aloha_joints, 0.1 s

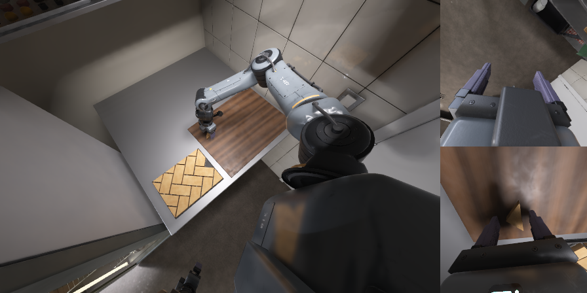R joints 67 58 -103 84 -56 -9 44, 436 -409 43, 0 0 -100, -95 32 0, 63. L joints -46 1 -4 129 17 -83 -13, 170 250 37, 0 0 -100, 0 -100 0, 94. Torso joints 614. Base. Head -64 67. Camera 185 -52 843, 17 -35 -92, -90 -43 0
[-0.805, 0.016, -0.065, 2.257, 0.294, -1.448, -0.235, 1.00, 1.167, 1.007, -1.799, 1.474, -0.983, -0.156, 0.775, 0.67, 0.614, 0.000, 0.000, 0.000, -1.121, 1.170]

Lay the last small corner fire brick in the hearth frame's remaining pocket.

[-0.805, 0.016, -0.065, 2.257, 0.294, -1.448, -0.235, 1.00, 1.167, 1.007, -1.799, 1.474, -0.983, -0.156, 0.775, 0.27, 0.614, 0.000, 0.000, 0.000, -1.120, 1.170]
